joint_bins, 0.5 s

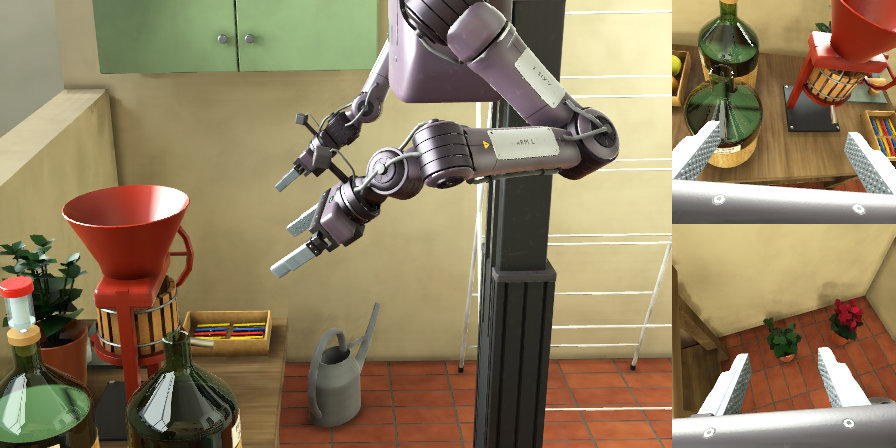R joints -46 75 -18 93 23 -13 -96, 352 -532 251, 70 -18 -69, -25 -97 0, 59. L joints -47 3 51 135 -65 -12 -138, 315 338 428, 75 -23 -62, -17 -97 15, 110. Torso joints 930. Base. Camera 267 1594 940, -2 -94 -35, -100 2 -1

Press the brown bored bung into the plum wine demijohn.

128 128 128 128 128 128 128 137 128 128 128 128 128 128 128 255 128 116 84 190
